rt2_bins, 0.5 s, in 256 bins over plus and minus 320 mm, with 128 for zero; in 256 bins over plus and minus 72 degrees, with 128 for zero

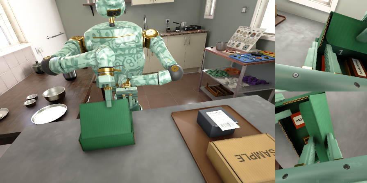R 554 -6 172, 45 1 -90, 90 1 45, 25. L 511 69 123, 99 7 -14, 8 -100 5, 16. Base. Camera 1055 114 509, -87 1 -50, 5 100 -7

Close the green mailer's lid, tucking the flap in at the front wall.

0 127 128 127 128 125 129 195 122 145 129 128 128 128 185 128 128 128
